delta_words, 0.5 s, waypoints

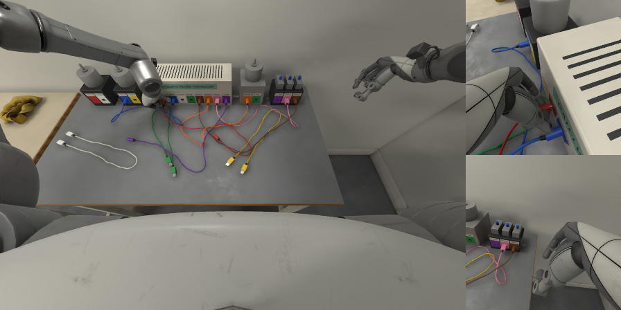R 390 344 413, -33 94 9, 26 0 96, 13, tips 16 30 122, 18 71 123, 7 47 80, -11 44 71. L -325 539 566, 31 86 41, 94 -34 1, 1, tips 18 -39 121, 19 -62 122, 7 -49 67, -11 -47 60. Base. Head 0 62. Camera 1392, 0 88 47, 100 0 0

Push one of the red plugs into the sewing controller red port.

R right 0 close 1t500500500i499500500m500500500r500500499 L up 2 away 15 tipaway 0 close 1t504469485i506527481m500501501r500500500 B500500500
